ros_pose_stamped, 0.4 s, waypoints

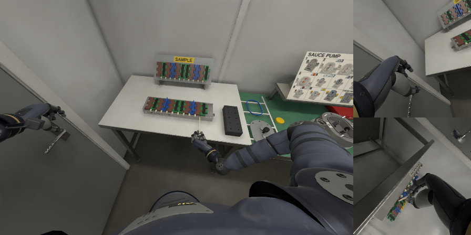R 449 -217 51, 93 -34 -11, 32 93 -17, 4, tips 16 36 124, 24 55 125, 6 56 125, -10 41 60, -21 40 54. L 479 375 286, 26 0 -97, -97 0 -26, 29, tips 15 -17 125, 15 -77 125, 6 -44 74, -10 -40 66, -22 -39 60. Base. Head -11 52. Camera 124 -14 663, 60 -12 -79, -19 -98 0
right_pose: {position: {x: 0.4486, y: -0.2173, z: 0.0505}, orientation: {x: 0.068, y: 0.741, z: -0.173, w: 0.646}}
right_gripper: {position: 0.0043}
right_thumb: {thumb_x: 0.0158, thumb_y: 0.0365, thumb_z: 0.1244}
right_index: {index_x: 0.0242, index_y: 0.0555, index_z: 0.1253}
right_middle: {middle_x: 0.0063, middle_y: 0.0561, middle_z: 0.1254}
right_ring: {ring_x: -0.0096, ring_y: 0.0410, ring_z: 0.0599}
right_little: {little_x: -0.0215, little_y: 0.0402, little_z: 0.0542}
left_pose: {position: {x: 0.4789, y: 0.3749, z: 0.2865}, orientation: {x: -0.700, y: 0.702, z: -0.093, w: 0.093}}
left_gripper: {position: 0.0285}
left_thumb: {thumb_x: 0.0151, thumb_y: -0.0168, thumb_z: 0.1246}
left_index: {index_x: 0.0149, index_y: -0.0769, index_z: 0.1250}
left_middle: {middle_x: 0.0065, middle_y: -0.0437, middle_z: 0.0741}
left_ring: {ring_x: -0.0100, ring_y: -0.0400, ring_z: 0.0658}
left_little: {little_x: -0.0216, little_y: -0.0395, little_z: 0.0597}
base: {forward: 0.0000, left: 0.0000, turn_left: 0.000}
head: {pan: -0.196, tilt: 0.908}

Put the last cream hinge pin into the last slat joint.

right_pose: {position: {x: 0.4565, y: -0.2255, z: 0.0468}, orientation: {x: 0.069, y: 0.732, z: -0.181, w: 0.653}}
right_gripper: {position: 0.0000}
right_thumb: {thumb_x: 0.0160, thumb_y: 0.0413, thumb_z: 0.1227}
right_index: {index_x: 0.0230, index_y: 0.0528, index_z: 0.1243}
right_middle: {middle_x: 0.0060, middle_y: 0.0543, middle_z: 0.1241}
right_ring: {ring_x: -0.0097, ring_y: 0.0411, ring_z: 0.0597}
right_little: {little_x: -0.0212, little_y: 0.0402, little_z: 0.0542}
left_pose: {position: {x: 0.4789, y: 0.3747, z: 0.2865}, orientation: {x: -0.699, y: 0.703, z: -0.092, w: 0.089}}
left_thumb: {thumb_x: 0.0151, thumb_y: -0.0165, thumb_z: 0.1244}
left_index: {index_x: 0.0149, index_y: -0.0768, index_z: 0.1250}
left_middle: {middle_x: 0.0065, middle_y: -0.0437, middle_z: 0.0742}
left_ring: {ring_x: -0.0100, ring_y: -0.0401, ring_z: 0.0656}
left_little: {little_x: -0.0212, little_y: -0.0390, little_z: 0.0591}
